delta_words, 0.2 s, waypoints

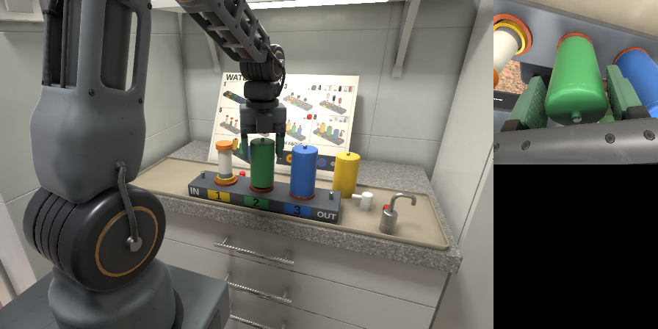R 31 232 599, 0 100 0, 100 0 6, 65. Camera 364, -1 40 91, 100 2 0

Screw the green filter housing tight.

R right 0 ccw 31
